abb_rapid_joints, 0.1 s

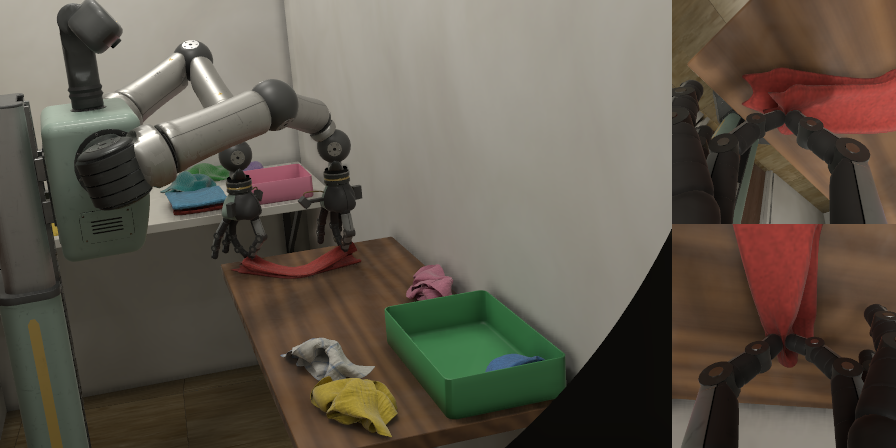R joints 104 -15 -119 57 -68 29 67, 576 108 50, 0 1 -100, -13 99 1, 0, tips 0 -10 144, 23 77 145, 0 8 145, -23 81 144. L joints 118 40 -124 138 -64 3 -42, 364 185 48, 0 0 -100, 72 -70 0, 0, tips 0 10 144, 23 -78 145, 0 -6 145, -23 -78 145. Torso joints 649. Base. Camera -3 -1859 686, 27 92 -27, 95 -30 -9
T_ROB_R: MoveAbsJ [104.0,-15.5,-119.3,57.0,-68.0,29.0,67.3], vmax, fine, tool0;
T_ROB_R: g_MoveTo 0.5;
T_ROB_R: Set_thumb [0.0,-9.9,143.7];
T_ROB_R: Set_index [23.0,77.2,145.1];
T_ROB_R: Set_middle [0.0,8.3,145.0];
T_ROB_R: Set_ring [-23.0,81.2,144.2];
T_ROB_L: MoveAbsJ [118.1,39.6,-124.5,138.0,-64.0,2.9,-41.6], vmax, fine, tool0;
T_ROB_L: g_MoveTo 0.0;
T_ROB_L: Set_thumb [0.0,10.1,143.5];
T_ROB_L: Set_index [23.0,-77.9,145.4];
T_ROB_L: Set_middle [0.0,-5.9,144.9];
T_ROB_L: Set_ring [-23.0,-78.1,144.8];
Set_torso [648.5];
Set_base [0.0,0.0,0.0];

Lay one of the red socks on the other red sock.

T_ROB_R: MoveAbsJ [103.1,-16.2,-119.9,55.8,-67.5,28.9,67.1], vmax, fine, tool0;
T_ROB_R: g_MoveTo 0.0;
T_ROB_R: Set_thumb [0.0,-3.4,141.3];
T_ROB_R: Set_index [23.0,77.3,145.0];
T_ROB_R: Set_middle [0.0,-2.1,140.5];
T_ROB_R: Set_ring [-23.0,80.9,144.3];
T_ROB_L: MoveAbsJ [116.3,40.3,-124.5,137.5,-64.4,1.2,-42.7], vmax, fine, tool0;
T_ROB_L: Set_thumb [0.0,3.2,140.5];
T_ROB_L: Set_index [23.0,-77.8,145.4];
T_ROB_L: Set_middle [0.0,4.1,139.8];
T_ROB_L: Set_ring [-23.0,-77.7,145.0];
Set_base [0.1,0.1,0.0];
